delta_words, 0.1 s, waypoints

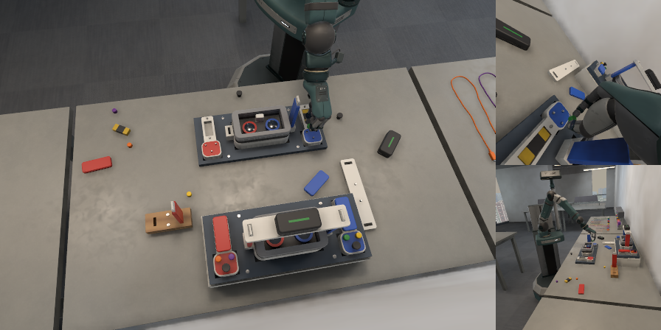R 201 745 445, -14 99 -7, 26 -3 -97, 2, tips 15 35 124, 16 60 125, 7 45 63. Base. Camera 826, 3 92 39, 100 -3 0

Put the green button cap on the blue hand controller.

R down 16 tipaway 0 close 2t501503499i500497499m500500503 B500500500
